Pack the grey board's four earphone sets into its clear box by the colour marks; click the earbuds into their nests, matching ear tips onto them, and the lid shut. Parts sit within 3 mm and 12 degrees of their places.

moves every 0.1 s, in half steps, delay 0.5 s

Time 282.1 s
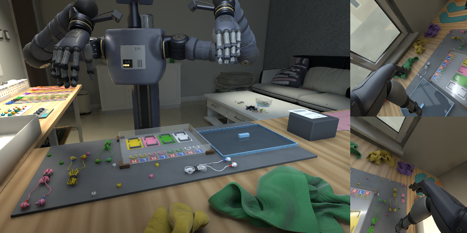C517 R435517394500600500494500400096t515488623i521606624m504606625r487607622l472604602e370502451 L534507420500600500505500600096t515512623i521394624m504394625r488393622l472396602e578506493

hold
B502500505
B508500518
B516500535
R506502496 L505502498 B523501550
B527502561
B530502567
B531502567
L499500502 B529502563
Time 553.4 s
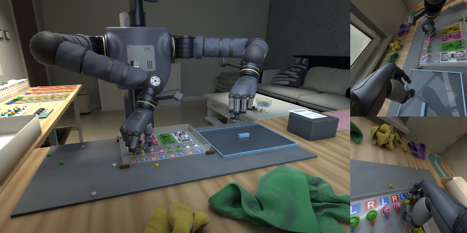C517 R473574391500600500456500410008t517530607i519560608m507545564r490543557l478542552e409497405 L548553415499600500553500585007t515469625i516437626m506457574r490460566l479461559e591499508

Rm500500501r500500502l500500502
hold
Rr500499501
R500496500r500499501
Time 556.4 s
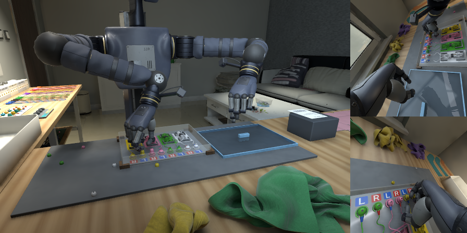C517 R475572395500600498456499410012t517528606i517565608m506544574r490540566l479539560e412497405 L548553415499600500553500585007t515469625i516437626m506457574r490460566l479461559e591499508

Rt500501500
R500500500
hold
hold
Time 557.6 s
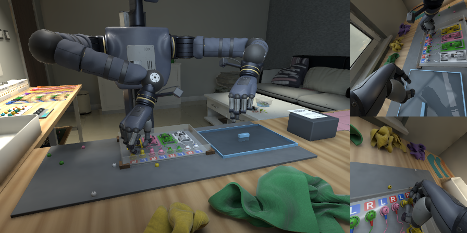C517 R473572391500600500456500410012t517528606i517566608m506544574r490540566l479539560e409496405 L548553415499600500553500585007t515469625i516437626m506457574r490460566l479461559e591499508

hold
Ri501495500
Rt500502500i500495500
Rt500502500i500495500
Rt500502500i500495500
Rt500503500i501495500
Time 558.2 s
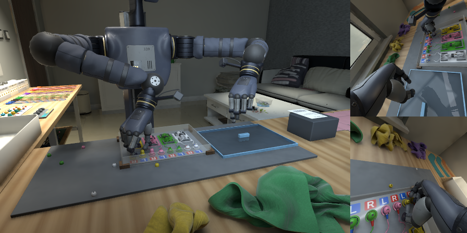C517 R473574391500600500456500410010t517529606i517565608m506544574r490540566l479539560e409497405 L548553415499600500553500585007t515469625i516437626m506457574r490460566l479461559e591499508

Rt500498500i501495500
Rt500500499i500499499
Rt500502498i500497497m500500498r500500498l500500498
Ri500498498m500500497r500500497l501500497
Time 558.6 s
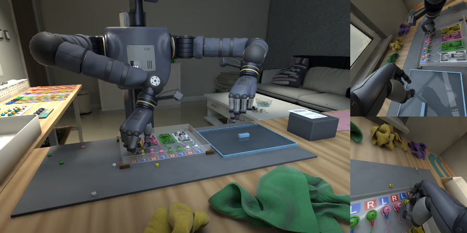C517 R473574391500600500456500410003t517533606i518558608m506543574r490540566l479539560e409497405 L548553415499600500553500585007t515469625i516437626m506457574r490460566l479461559e591499508

Rt501503499i501497499m500500497
Rm500500497r500500497l501500497
Ri501496498m500500497r500500497
Rm500500497l500500498
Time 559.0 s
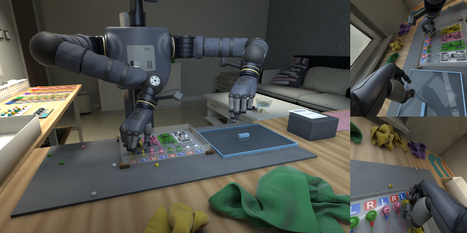C517 R473573391500600500456500410002t517533606i519555609m506543574r490540566l479539560e409497405 L548553415499600500553500585007t515469625i516437626m506457574r490460566l479461559e591499508

hold
R500498500m500500498r500501498l500501499
hold
hold
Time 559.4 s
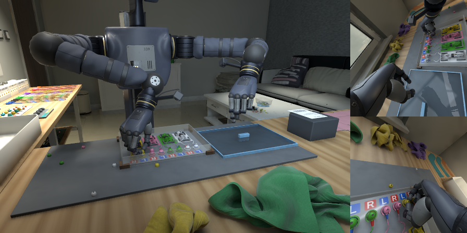C517 R473573391500600500456500410000t518534606i519556608m506544571r490540563l479539557e409497405 L548553415499600500553500585007t515469625i516437626m506457574r490460566l479461559e591499508

R500496500
hold
R500496500
hold
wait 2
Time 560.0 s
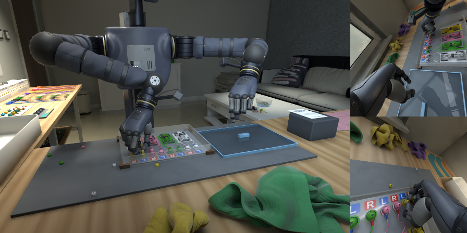C517 R473573391500600500456500410000t518534606i519555608m506544567r490541559l479540554e409497405 L548553415499600500553500585007t515469625i516437626m506457574r490460566l479461559e591499508

hold
hold
Rt500501499i500498499
Rt500501500i500499500
Rt500498500i500502500
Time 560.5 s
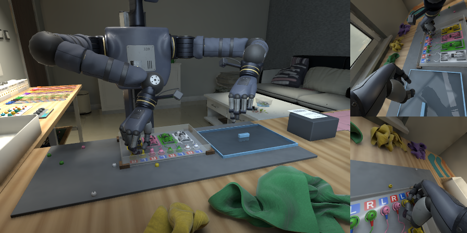C517 R473573391500600500456500410000t518534606i519555608m506544567r490541559l479540554e409497405 L548553415499600500553500585007t515469625i516437626m506457574r490460566l479461559e591499508

Rt500496501i500503500
Rt500495500i500505500
Rt500494500i499509500m500500503r500500502l500500502
Rt500497500m500500505r500500503
Rm500500506r500500504
Rr499501503l500500502
Rm500500503r500500502
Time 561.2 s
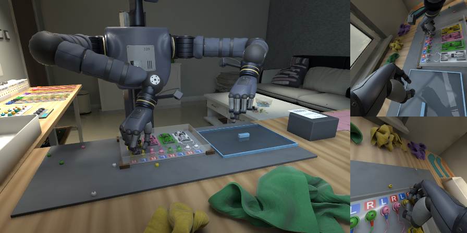C517 R473573391500600500456500410003t518532606i519557608m506544567r490541559l479540554e409497405 L548553415499600500553500585007t515469625i516437626m506457574r490460566l479461559e591499508

Rr500500502l500500502
hold
Rr500500502
Rr500499501l500499501
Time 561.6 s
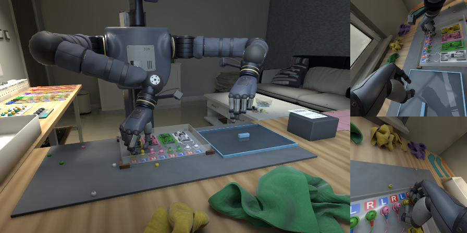C517 R473573391500600500456500410012t518528607i518565608m506543571r490541562l479540556e409497405 L548553415499600500553500585007t515469625i516437626m506457574r490460566l479461559e591499508

hold
R500488500
R500468500
R503458497500488500500
R507466493500464500500e477464501
R515478487500438500500
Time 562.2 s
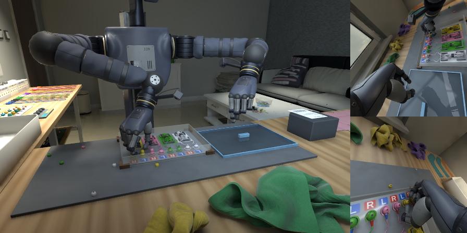C517 R473573391500600500456500410012t518528607i518566608m506543574r490540566l478539559e409497405 L548553415499600500553500585007t515469625i516437626m506457574r490460566l479461559e591499508

R518488481500418500500
R519496479500408500500e432484503
R519500479500404500500e435486505
R520500481501402499500e444488508
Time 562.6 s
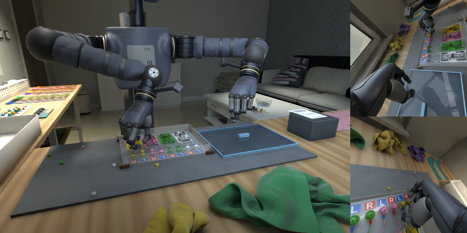C517 R473566390500600500462500407012t518528607i518566608m506543574r490540566l478539559e407494405 L548553415499600500553500585007t515469625i516437626m506457574r490460566l479461559e591499508

R520500481501402499500
R519498482500414497500e475480507
R515498484500432497500e497478503
R512500487500444500500e504484501
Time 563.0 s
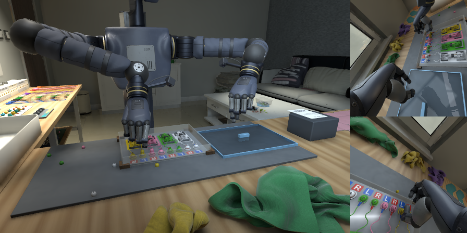C517 R477564386499600500522500402012t518528607i518566608m506543574r490540566l478539559e397488405 L548553415499600500553500585007t515469625i516437626m506457574r490460566l479461559e591499508

R512500487500448500500
R512502487500448497500
R512504487500448497500e491560495
R511506488500448500500e494584495
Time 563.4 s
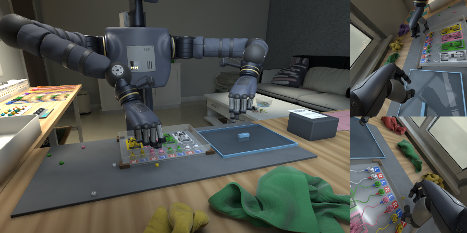C517 R481564383499600500577501437012t518528607i518566608m506543574r490540566l478539559e389485407 L548553415499600500553500585007t515469625i516437626m506457574r490460566l479461559e591499508

R509512490500450500500e506588497
R507526493499460499500e515570498
R506530497499472499500e516550501
R503516497e511520500
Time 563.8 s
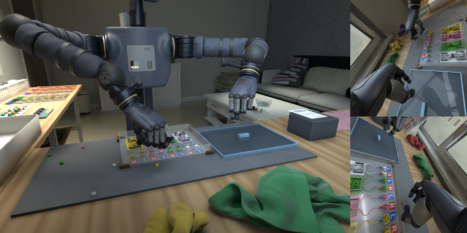C517 R484565380500600500596500471012t518528607i518566608m506543574r490540566l478539559e390485407 L548553415499600500553500585007t515469625i516437626m506457574r490460566l479461559e591499508

R500506500500496500500e501508501
R500500500e500500500
hold
hold
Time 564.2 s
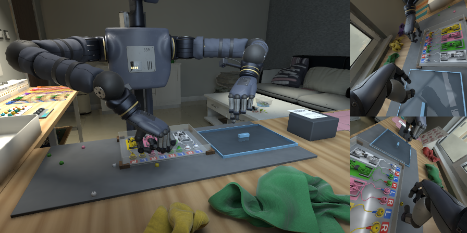C517 R486569378500600500600500503012t518528607i518566608m506543574r490540566l478539559e391502406 L548553415499600500553500585007t515469625i516437626m506457574r490460566l479461559e591500508

hold
hold
R500520500
R499538501
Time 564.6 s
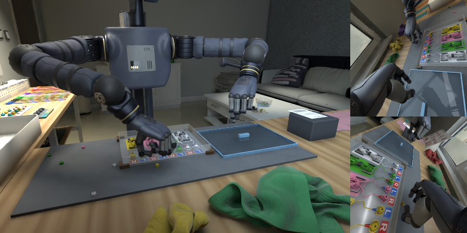C517 R486570378500600500600500506012t518528607i518566608m506543574r490540566l478539559e392505406 L548553415499600500553500585007t515469625i516437626m506457574r490460566l479461559e591499508

R500542503
R500532500
R500516500
R500504500
Ri499500500
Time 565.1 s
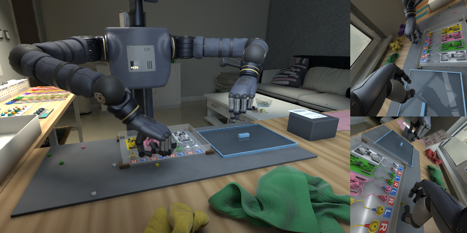C517 R486571378500600500600500506012t518528607i518566608m506543574r490540566l478539559e392506406 L548553415499600500553500585007t515469625i516437626m506457574r490460566l479461559e591499508

hold
Rt500505500i500496500
Ri501495500
hold
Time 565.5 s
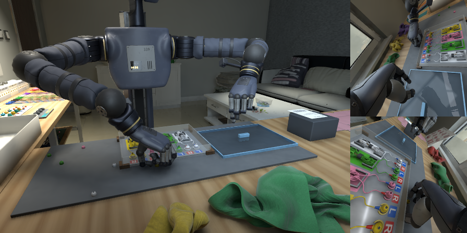C517 R486578378500600500600500506012t518528607i518565608m506543574r490540566l478539559e393509406 L548553415499600500553500585007t515469625i516437626m506457574r490460566l479461559e591499508

Rt500503499i501495500
Ri500495500
Ri500495500
Rt499502500i500495500
Rt500503500i501495500
